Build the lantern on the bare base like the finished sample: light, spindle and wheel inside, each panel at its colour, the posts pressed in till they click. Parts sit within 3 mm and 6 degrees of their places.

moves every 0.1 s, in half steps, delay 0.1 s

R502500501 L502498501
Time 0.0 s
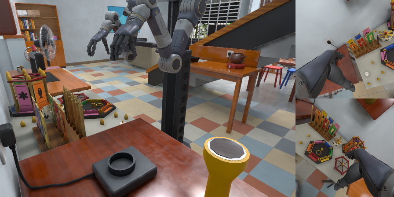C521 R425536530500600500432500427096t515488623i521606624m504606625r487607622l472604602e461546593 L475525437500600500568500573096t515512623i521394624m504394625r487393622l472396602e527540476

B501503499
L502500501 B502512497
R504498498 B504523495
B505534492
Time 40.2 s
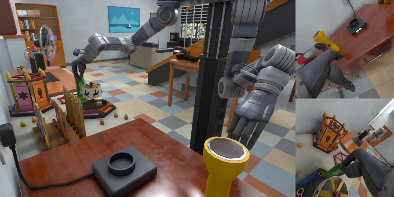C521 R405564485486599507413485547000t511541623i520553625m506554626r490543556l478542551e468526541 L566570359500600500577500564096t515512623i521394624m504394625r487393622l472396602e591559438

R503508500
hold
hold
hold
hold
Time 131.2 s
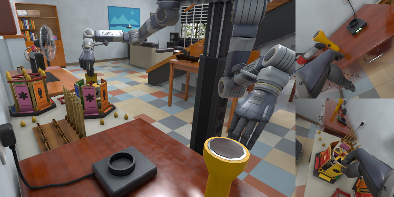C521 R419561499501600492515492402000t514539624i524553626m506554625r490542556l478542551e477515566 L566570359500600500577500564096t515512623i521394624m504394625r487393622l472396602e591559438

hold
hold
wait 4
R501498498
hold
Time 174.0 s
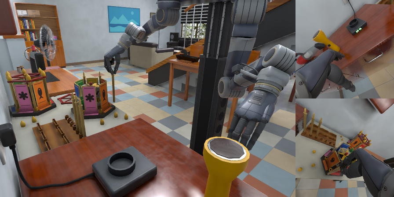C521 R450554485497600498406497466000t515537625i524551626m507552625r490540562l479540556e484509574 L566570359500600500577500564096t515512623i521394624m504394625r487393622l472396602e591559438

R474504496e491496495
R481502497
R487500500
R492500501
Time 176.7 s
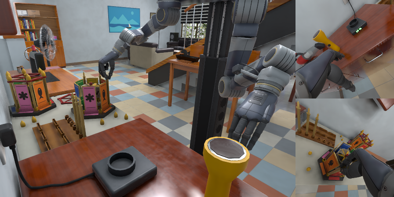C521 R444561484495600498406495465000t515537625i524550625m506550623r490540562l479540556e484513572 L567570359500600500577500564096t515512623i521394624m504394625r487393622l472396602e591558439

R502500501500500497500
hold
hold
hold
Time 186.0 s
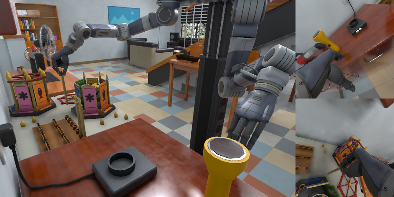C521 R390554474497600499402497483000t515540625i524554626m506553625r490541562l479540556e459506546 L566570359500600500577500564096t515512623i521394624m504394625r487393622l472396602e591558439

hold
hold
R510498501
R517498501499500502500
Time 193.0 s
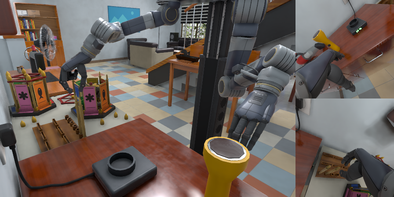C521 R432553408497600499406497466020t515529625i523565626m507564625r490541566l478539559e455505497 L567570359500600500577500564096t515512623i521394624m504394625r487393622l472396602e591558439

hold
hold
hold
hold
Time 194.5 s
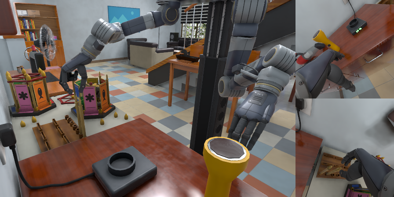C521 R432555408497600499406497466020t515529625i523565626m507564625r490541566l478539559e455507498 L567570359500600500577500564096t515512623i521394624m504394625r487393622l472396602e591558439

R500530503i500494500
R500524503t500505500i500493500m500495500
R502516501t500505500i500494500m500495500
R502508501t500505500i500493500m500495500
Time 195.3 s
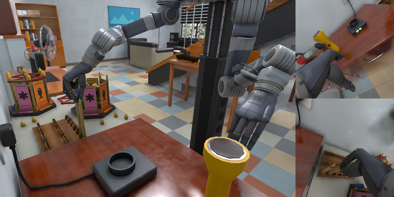C521 R432561409497600499406497466000t515538625i524551626m507554626r490541566l478539559e456510498 L567570359500600500577500564096t515512623i521394624m504394625r487393622l472396602e591558439

Rr500500497
Rt500503498r500500497l500500498
R503492503e496490499
R503482503
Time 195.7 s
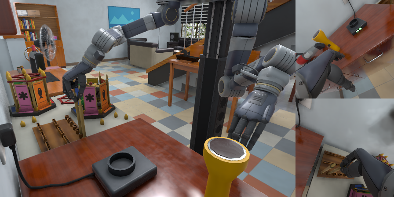C521 R432561409497600499406497466000t515540624i524551626m506555625r490541563l479540557e456509498 L567570359500600500577500564096t515512623i521394624m504394625r487393622l472396602e591558439

R502472501
R502464501
R502464510
R506466521
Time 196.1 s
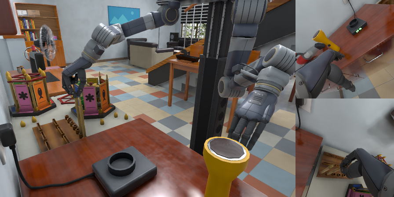C521 R432555409497600499406497466000t515540624i524551625m506555625r490541562l478539557e455506499 L567570359500600500577500564096t515512623i521394624m504394625r487393622l472396602e591558439

R512466539
R516468555e488490545
R520474572e489492559
R524484583
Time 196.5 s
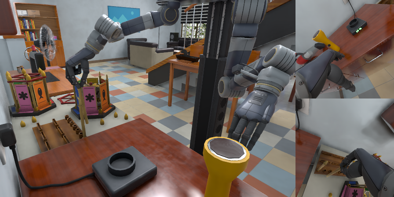C521 R435548418497600499406496466000t515540624i524551625m506555625r490541562l478539557e452505509 L567571359500600500577500564096t515512623i521394624m504394625r487393622l472396602e591558439

R527496586
R525504584
R525510579e511512570 L502500501
R524514570e513508566
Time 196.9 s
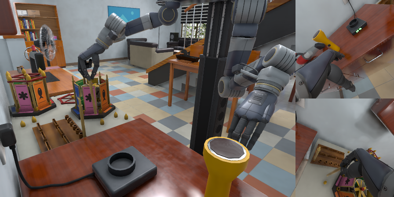C521 R440548437497600498406496466000t515540624i524551625m506555625r490541562l478539557e454508526 L567570359500600500577500564096t515512623i521394624m504394625r487393622l472396602e591558439

R521514559
R517514548
R515514539
R511512530502500501500
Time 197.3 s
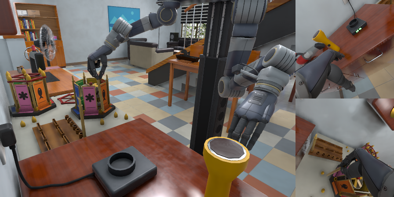C521 R444551449497600498406497466000t515540624i524551625m506555625r490541562l478539557e458511538 L567570359500600500577500564096t515512623i521394624m504394625r487393622l472396602e591558439

R509508521
R507506514
R504504508
R502504504
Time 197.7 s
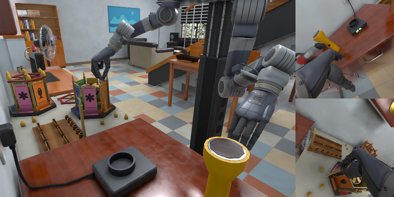C521 R446553454496600499406496466000t515540624i524551625m506555625r490541562l478539557e459512541 L567570359500600500577500564096t515512623i521394624m504394625r487393622l472396602e591558439

hold
hold
R502498501
hold
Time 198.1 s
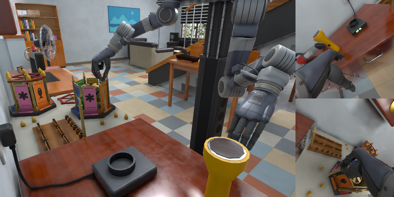C521 R446554454496600499406496466000t515540624i524551625m506555625r490541562l478539557e459512541 L566570359500600500577500564096t515512623i521394624m504394625r487393622l472396602e591558439

hold
R499498507499500502500
R496498515497500503500
R493498520498500506500e508494525
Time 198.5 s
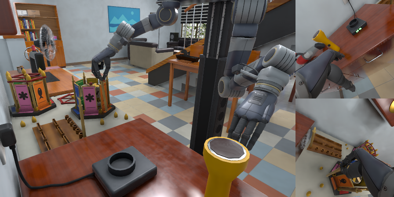C521 R445553455496600498406495466000t515540624i524551625m506555625r490541562l478539557e460512543 L567571359500600500577500564096t515512623i521394624m504394625r487393622l472396602e591558439

R492498522498500506500
R493500520498500506500
R494500516498500506500
R495498512
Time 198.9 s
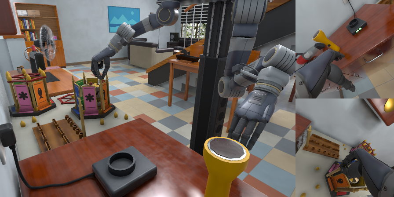C521 R443553459491600497406491466000t515540624i524551625m506555625r490541562l478539557e463512549 L567570360500600500577500564096t515512623i521394624m504394625r487393622l472396602e591558439

R499498507499500502500
hold
R502500501
hold
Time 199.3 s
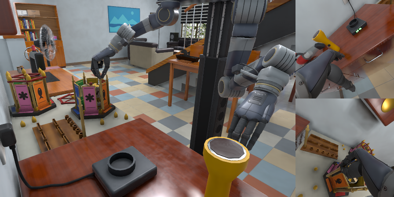C521 R442553460490599496407489466000t515540624i524551625m506555625r490541562l478539557e464512550 L566570359500600500577500564096t515512623i521394624m504394625r487393622l472396602e591558439

hold
hold
R500498503
R496498505
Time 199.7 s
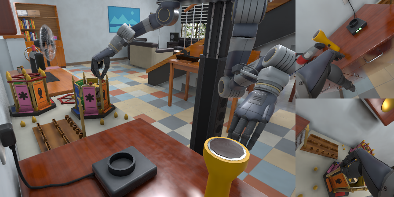C521 R442553460490599496407489466000t515540624i524551625m506555625r490541562l478539557e464512550 L566570359500600500577500564096t515512623i521394624m504394625r487393622l472396602e591558439

R494498508
R492500509
R489502509500500503500
R491502508
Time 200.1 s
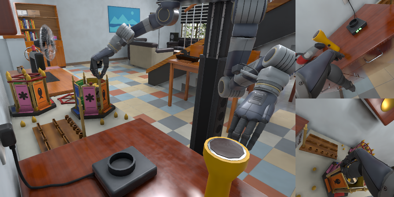C521 R440554462490599496407489466000t515540624i524551625m506555625r490541562l478539557e465511552 L567570359500600500577500564096t515512623i521394624m504394625r487393622l472396602e591558439

R494502508
R495502506
R496502505
hold
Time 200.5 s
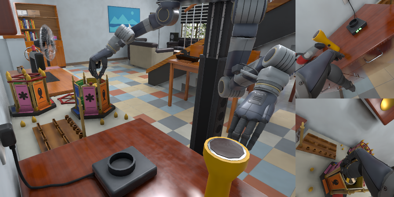C521 R438554463489599496407488466000t515540624i524551625m506555625r490541562l478539557e466511553 L566570359500600500577500564096t515512623i521394624m504394625r487393622l472396602e591558439

R500500503
hold
R502504501
R502508501
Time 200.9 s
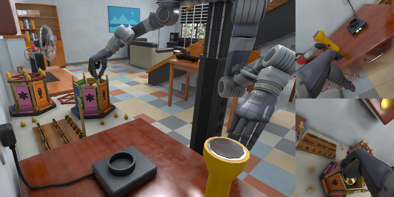C521 R438555463489599496407488466000t515540624i524551625m506555625r490541562l478539557e466512554 L566570359500600500577500564096t515512623i521394624m504394625r487393622l472396602e591558439

R502512501e498496496
R503512500e498498496
R503508500
hold
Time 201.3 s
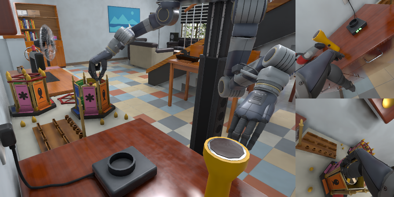C521 R438558463489599496407488466000t515540624i524551625m506555625r490541562l478539557e466512554 L566570359500600500577500564096t515512623i521394624m504394625r487393622l472396602e591558439

hold
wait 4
R502502501
R502508501
R502510501
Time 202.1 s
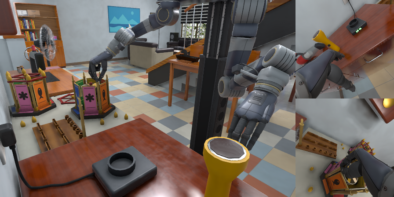C521 R438558463489599496407488466000t515540624i524551625m506555625r490541562l478539557e466512554 L566570359500600500577500564096t515512623i521394624m504394625r487393622l472396602e591558439

R502510501
R502510501
R502510501
R502512501
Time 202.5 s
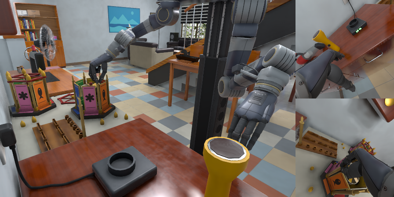C521 R438560463489599496407488466000t515540623i524551625m506554625r490541562l478539557e467513554 L567570359500600500577500564096t515512623i521394624m504394625r487393622l472396602e591558439

R502514501
R502518501
R502522501
R504524501
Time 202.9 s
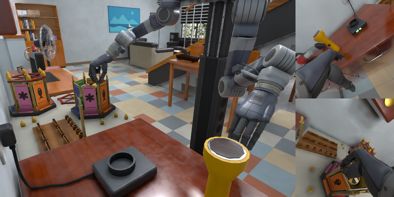C521 R438561463488599496407487466000t515540624i524551625m506554624r490541562l478539557e467514554 L567570359500600500577500564096t515512623i521394624m504394625r487393622l472396602e591558439

R502500501500500500500
R502500501501500498500
hold
hold
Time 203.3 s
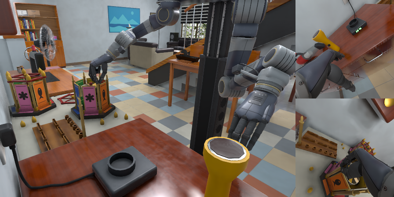C521 R437561463488599496407487466000t515539624i524551625m506553624r490541562l478539557e467514554 L566571359500600500577500564096t515512623i521394624m504394625r487393622l472396602e591558439

hold
hold
R504502501500500497500t500503500l501500499
R504500501t500500501i500502500m501502500l501500500
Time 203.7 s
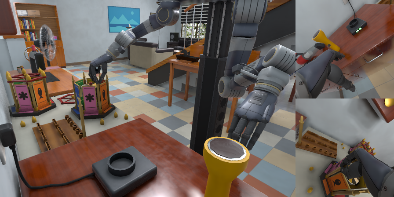C521 R438561463488599496407487466000t515540624i524551625m506554624r490541562l478539557e467514554 L567570359500600500577500564096t515512623i521394624m504394625r487393622l472396602e591558439

Rt500495501i501507500m501506501r500500502l500500502
Rt500492501i500510501m500508501r500499503l500500502
Rt500491500i500511500m500508501
Rt500495500i499507500m500507501r500500502l500500501
